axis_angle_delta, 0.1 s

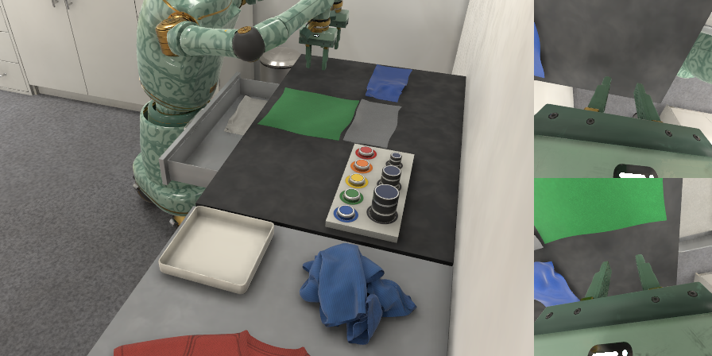R 593 -96 861, 0 -1 -100, -100 0 0, 41. L 593 82 860, 0 1 -100, -100 0 0, 39. Base. Camera 947 -1565 1553, -27 75 -61, 94 33 0

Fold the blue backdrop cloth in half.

right position: 0.0 0.0 0.0
left position: 0.0 0.0 0.0
base: 0.7 0.7 0.0
